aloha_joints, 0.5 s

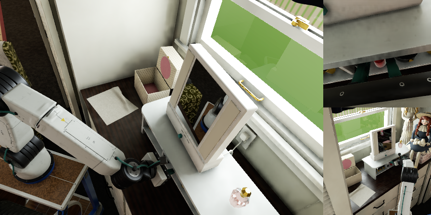R joints 96 11 109 -103 -43 77, 318 -682 1141, 61 -62 -50, -71 -70 0, 33. Camera -75 -657 1895, 66 10 -75, 27 -96 11
[1.673, 0.197, 1.902, -1.802, -0.753, 1.341, 0.30]

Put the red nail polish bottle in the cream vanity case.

[1.650, 0.218, 1.879, -1.790, -0.733, 1.342, 0.30]
